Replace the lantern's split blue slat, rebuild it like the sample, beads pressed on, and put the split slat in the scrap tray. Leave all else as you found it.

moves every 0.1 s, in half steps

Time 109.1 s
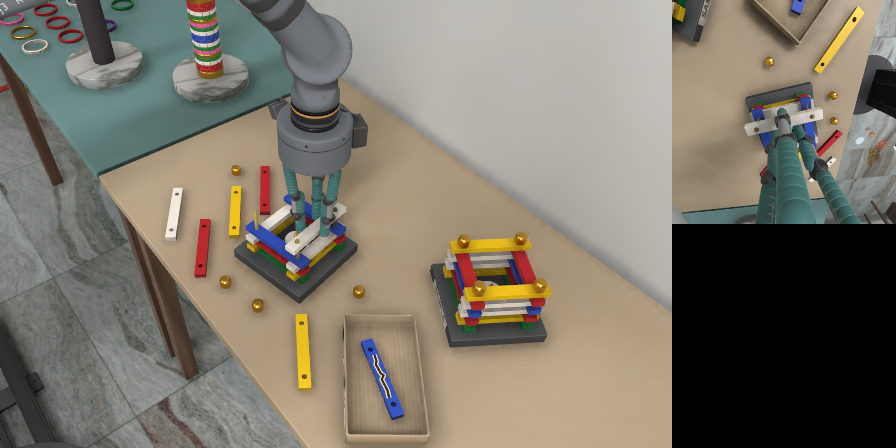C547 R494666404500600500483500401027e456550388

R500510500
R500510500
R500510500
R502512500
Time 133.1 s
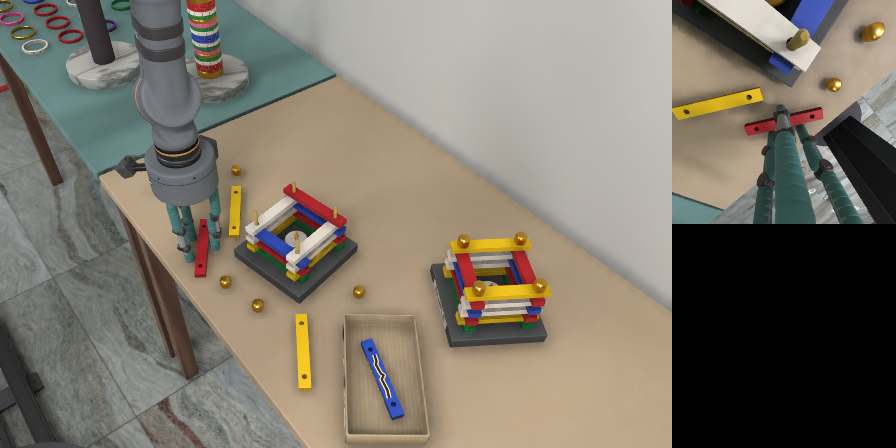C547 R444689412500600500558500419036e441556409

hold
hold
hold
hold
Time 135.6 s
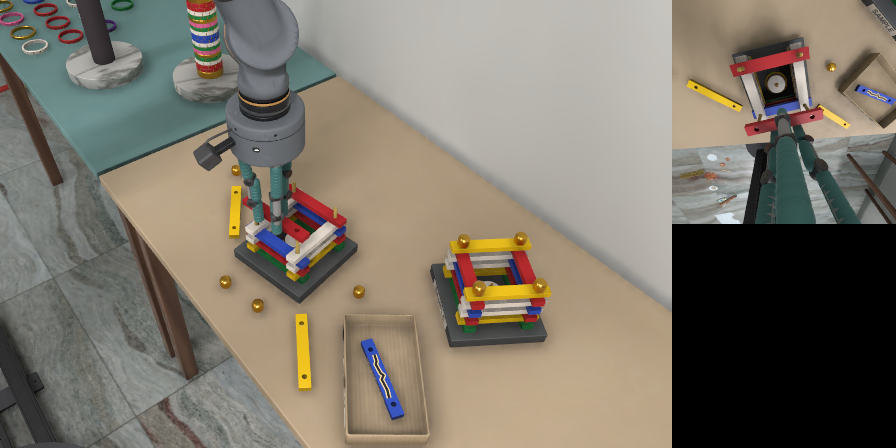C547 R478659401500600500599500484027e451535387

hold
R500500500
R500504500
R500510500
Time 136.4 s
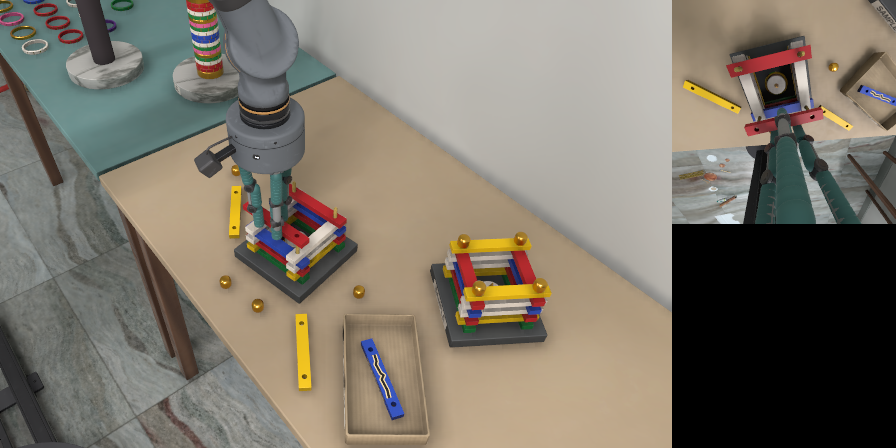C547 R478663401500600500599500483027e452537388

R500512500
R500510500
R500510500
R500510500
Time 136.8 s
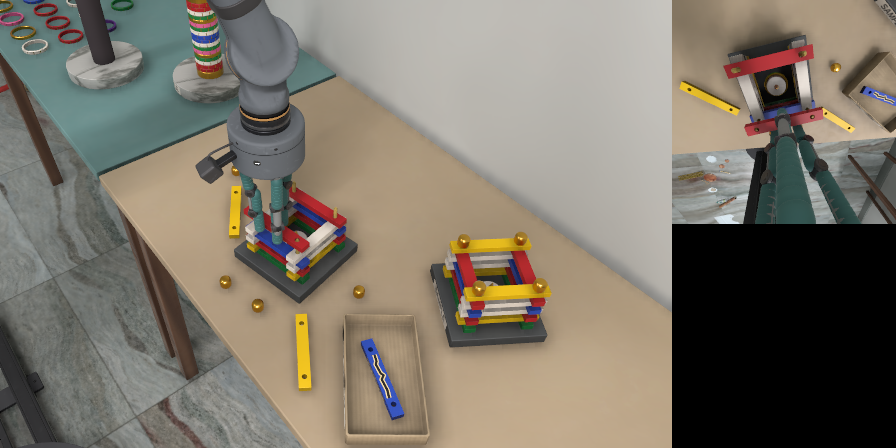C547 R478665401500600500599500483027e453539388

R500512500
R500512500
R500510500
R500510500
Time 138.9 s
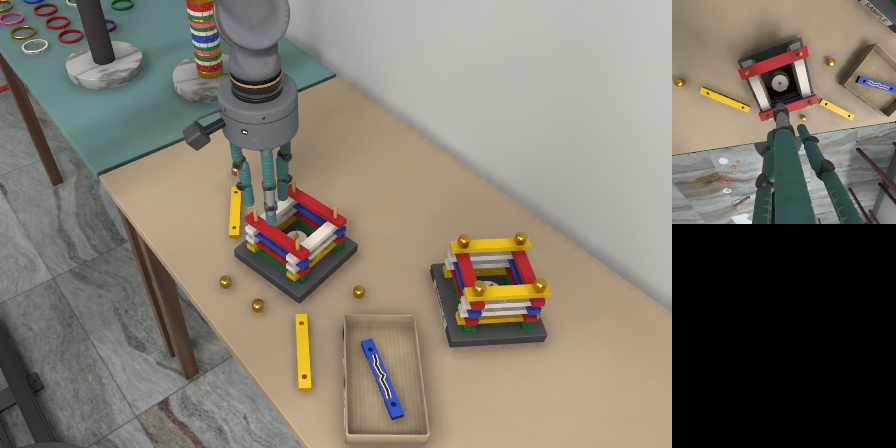C547 R475653405501600501596499472044e447531388

R454470570500532502500
R445486585500534502500
R441506587498536500500
R443530583500536500500
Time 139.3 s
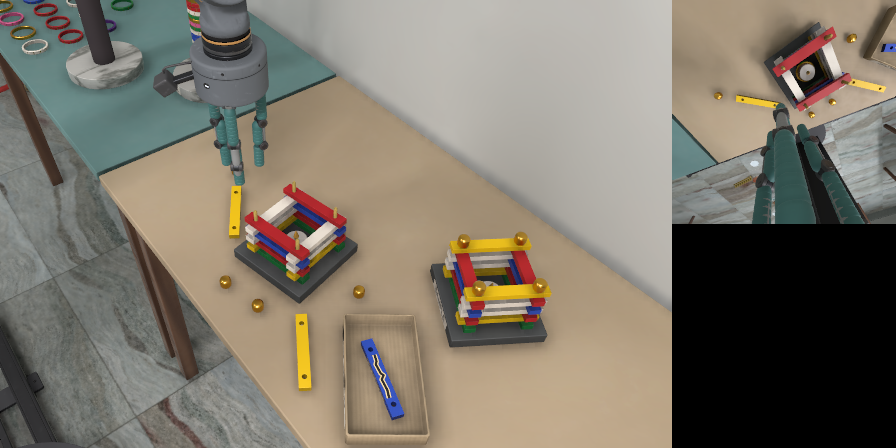C547 R463652423500600499585499448044e437530400

R454552568500536500500
R468568549502536500500
R481580532502536500500
R488592519502536500500
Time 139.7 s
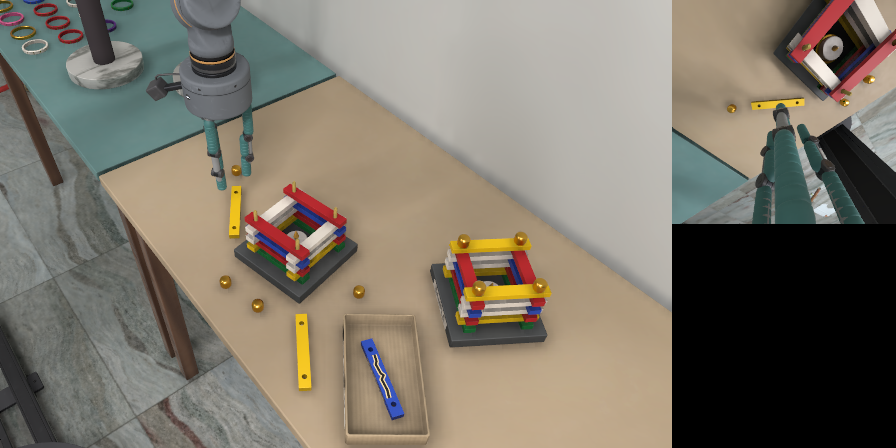C547 R456668433500600499568499426044e434541411

R493586511502528500500
R496568504502518500500
R500544500502510500500
R500522500
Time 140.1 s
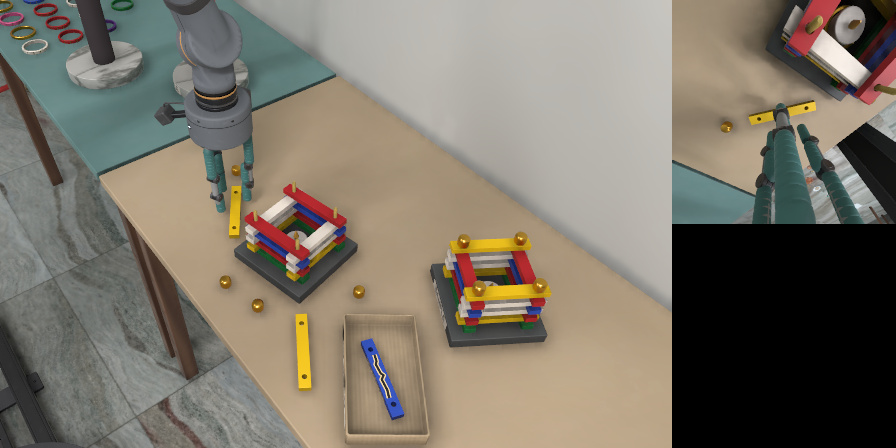C547 R456681433500600500558500418044e437554416

hold
R500500500
hold
hold
R500510500
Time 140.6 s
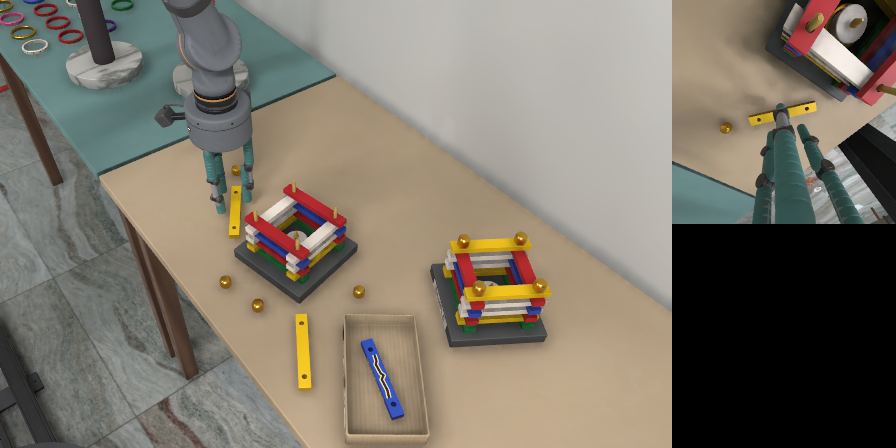C547 R456682433500600500558500418044e437555416

R500522500
R500528500
R502528502
R500524500
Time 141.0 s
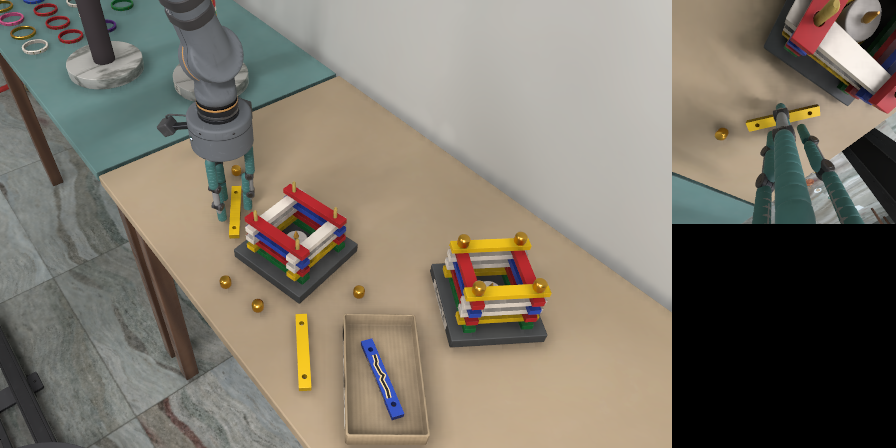C547 R456687433500600500558500419044e438560416

R500516500
hold
hold
R500500500500500500475
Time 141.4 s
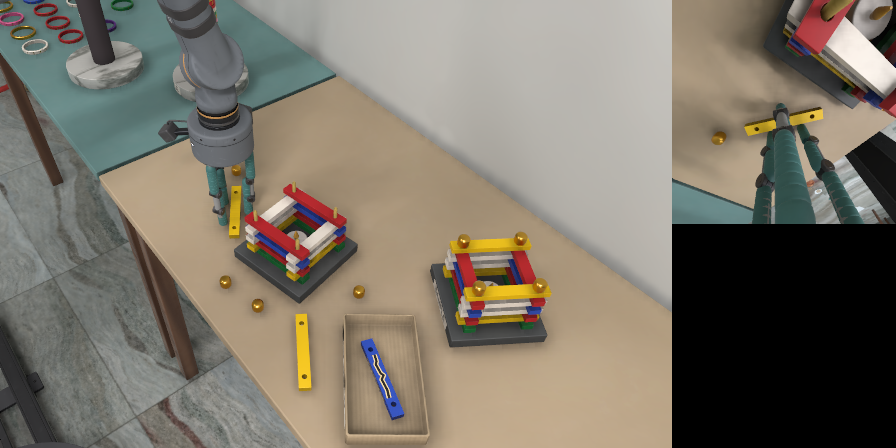C547 R456689433500600500558500419044e438561417

hold
hold
hold
hold
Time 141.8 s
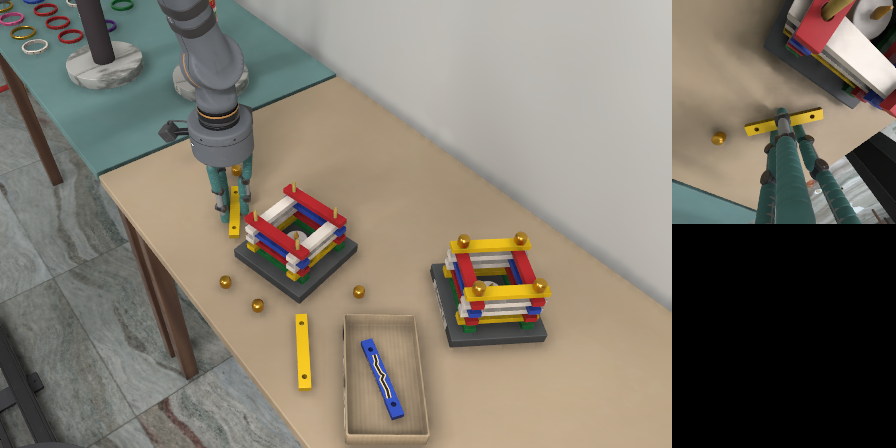C547 R456689434500600500558500419028e438561417

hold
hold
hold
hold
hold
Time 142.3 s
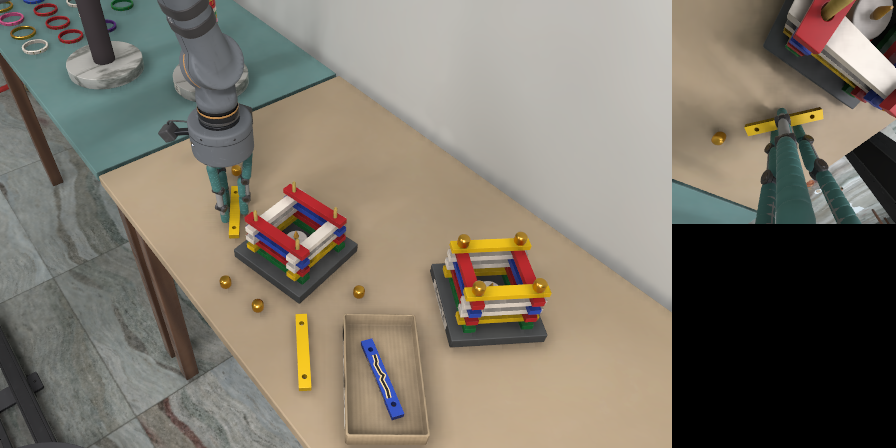C547 R456689434500600500558500419027e438561417

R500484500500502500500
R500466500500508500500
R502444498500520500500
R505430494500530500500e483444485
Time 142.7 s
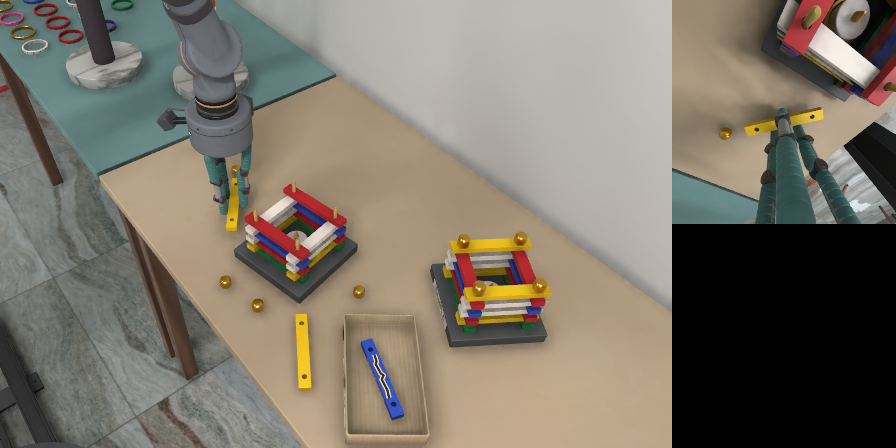C547 R456684433500600500554500416027e437555416

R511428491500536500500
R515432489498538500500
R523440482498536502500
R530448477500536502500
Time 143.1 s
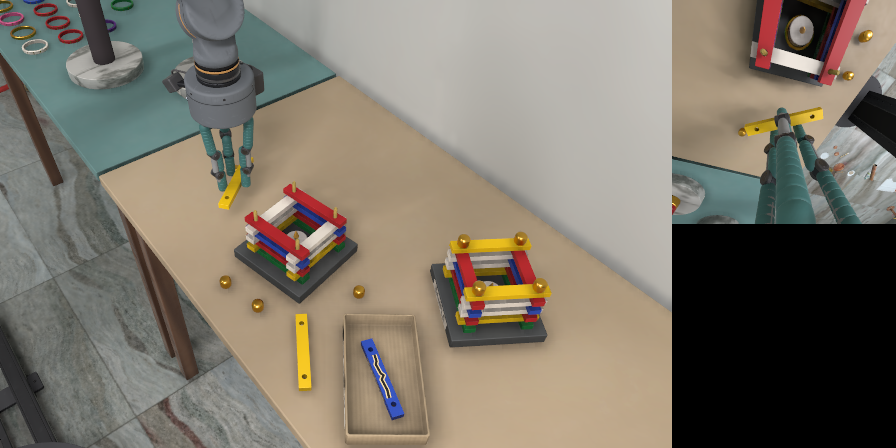C547 R459667431500600500527500404029e435543411

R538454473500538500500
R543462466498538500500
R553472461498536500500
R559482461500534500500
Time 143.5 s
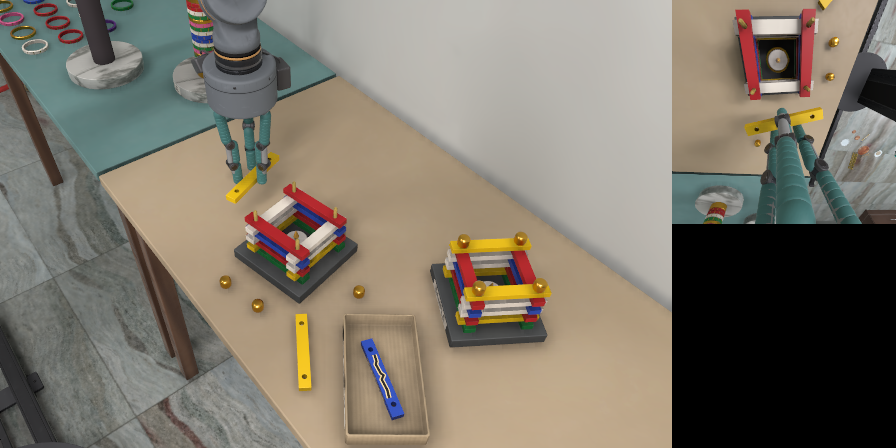C547 R469658424500600500498500400028e438539403

R547496466500528500500
R530510475500518500500
R513512489
R506508499
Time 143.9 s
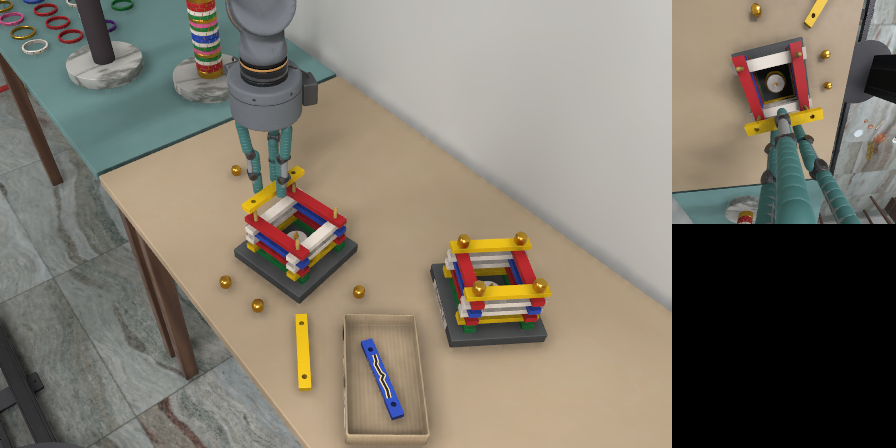C547 R476659418500600500483500401027e443541399

R500504502
hold
hold
hold
R500502500
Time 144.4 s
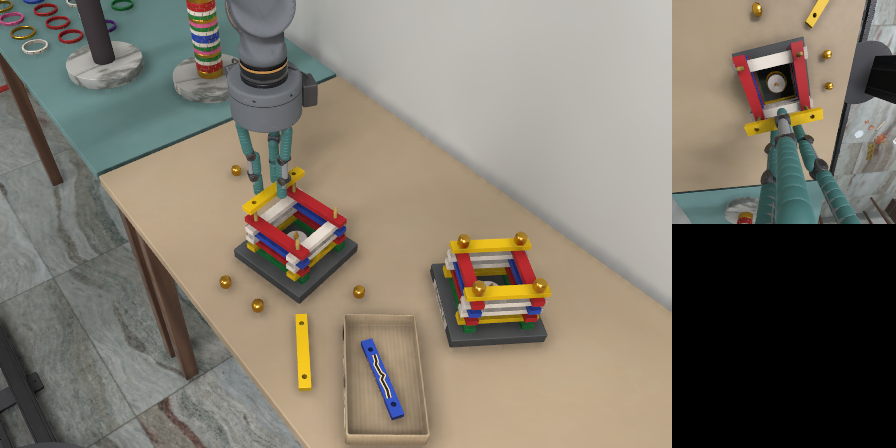C547 R476660419500600500484500401027e443541399

R502506500
R502510500
R500510500
R500510500
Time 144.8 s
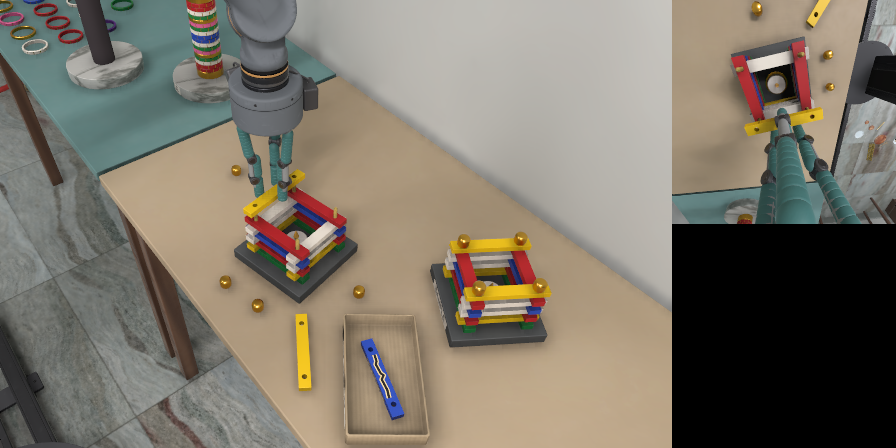C547 R477661419500600500484500401027e444542400

R500512500
R500512500
R500510500
R500510500
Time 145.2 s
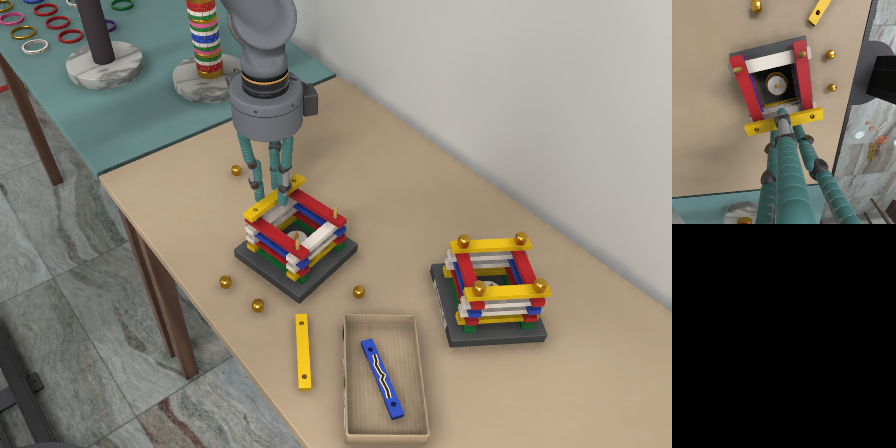C547 R476664419500600500484500401027e444544400

R500510500
R500510500
R500510500
R500508500
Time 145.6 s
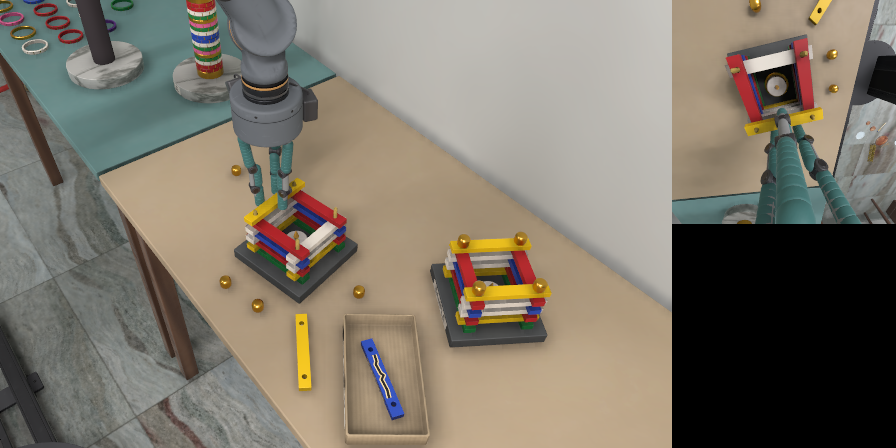C547 R476666419500600500484500401027e445546400

hold
hold
hold
R500500500500500500516
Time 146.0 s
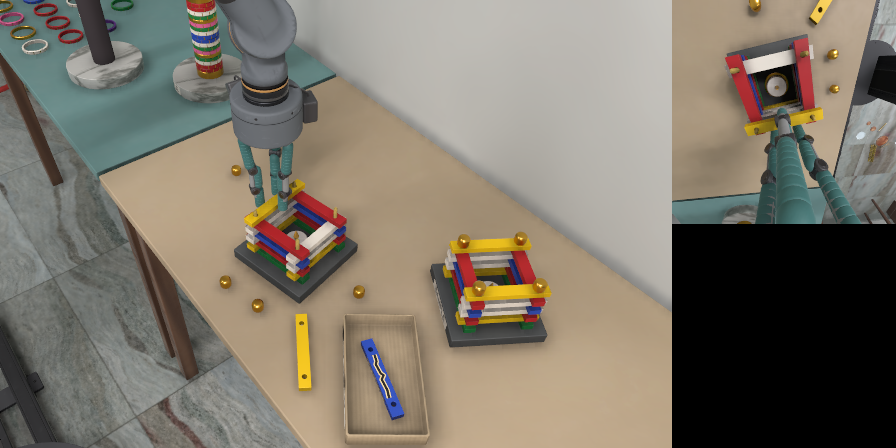C547 R476667419500600500484500401027e445546401

hold
hold
hold
hold
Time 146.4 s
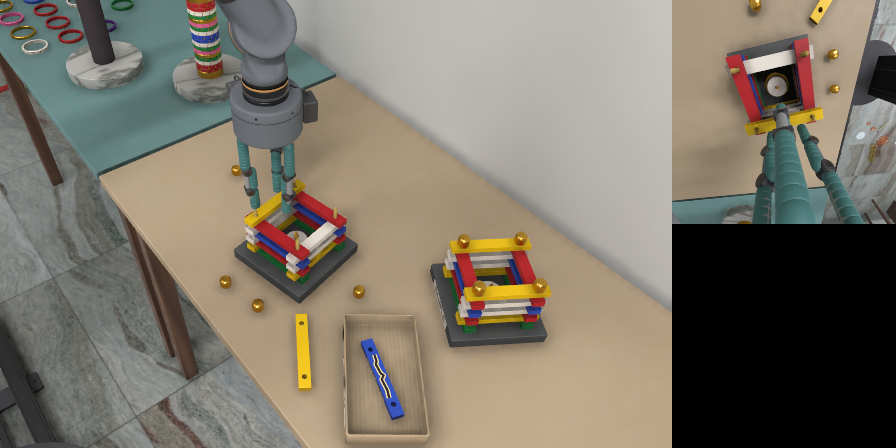C547 R476667419500600500484500401044e445546401

hold
R500492500
R500478500
R501458490500496500500
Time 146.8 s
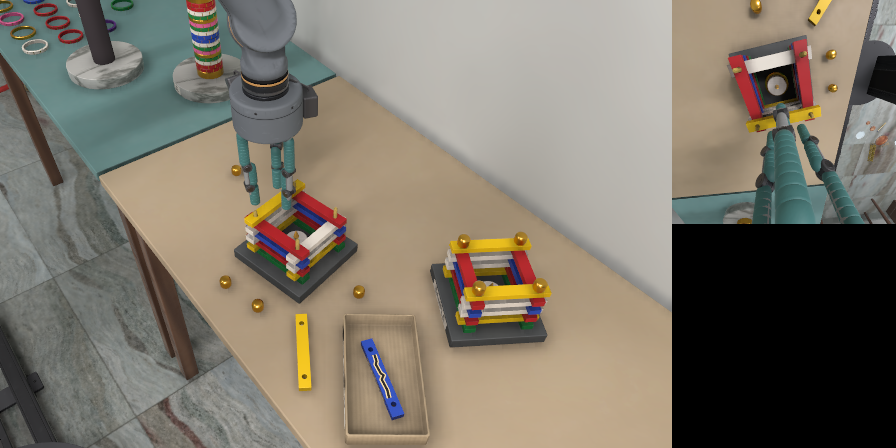C547 R476663418500600500484500401044e444544400

R506436473500488500500
R512436449500480500500
R516454426500474502500
R521474410500472502500
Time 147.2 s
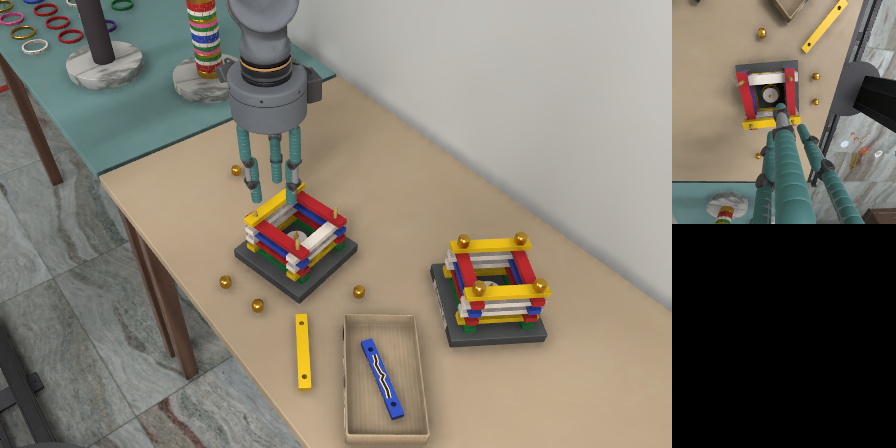C547 R479651406500600501500501400044e444534392

R526486400498470500500
R524496398498472500500
R523504396498472500500
R524516398500472502500
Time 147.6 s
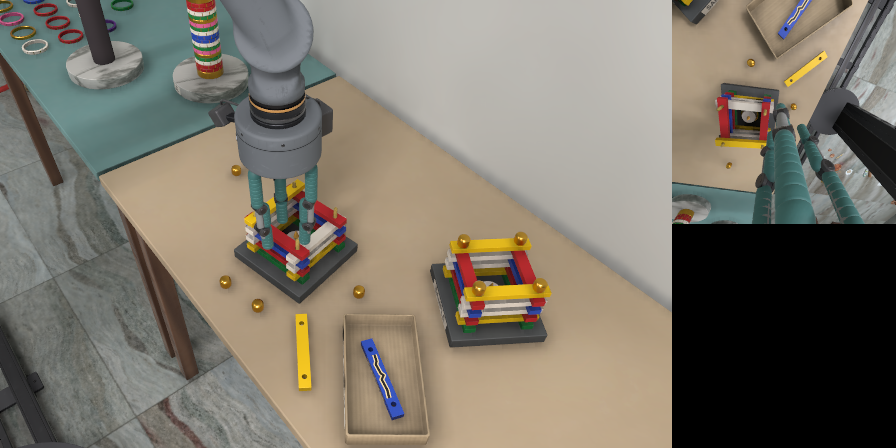C547 R485651384501600500522500402044e449530377

R524530404500470500500
R521550414498468500500
R516570428498468500500
R512584449498468500500
